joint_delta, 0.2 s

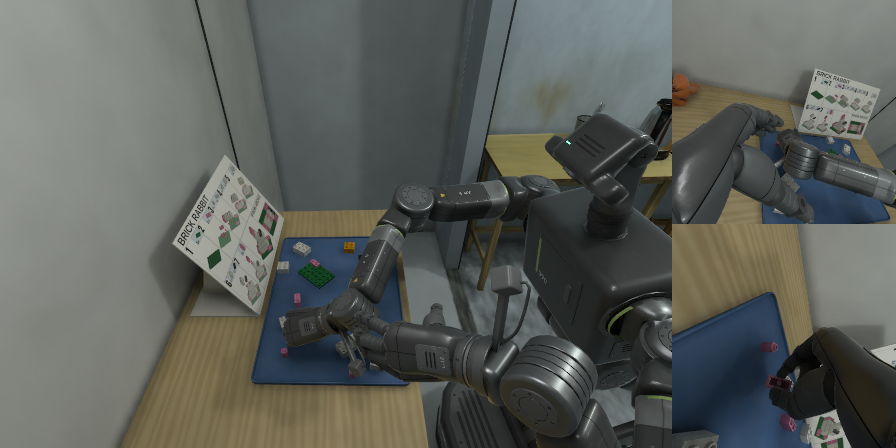R joints 108 -2 -105 60 53 -81 47, 677 -18 49, 11 -56 -82, 98 18 1, 4, tips 16 33 124, 16 60 125, 7 44 65, -10 42 58, -22 41 53. L joints 86 54 -28 109 93 -77 76, 500 167 336, 0 -84 -54, -100 -3 4, 96, tips 15 12 123, 21 -106 124, 4 -106 125, -13 -107 122, -28 -104 102. Torso joints 165. Camera 597 504 789, -3 -78 -62, -99 8 -6

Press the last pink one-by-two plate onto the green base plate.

R469476511492417429462496t500506498i501495498m500500500r500500500l500500500 L502499500499500499501500 T499
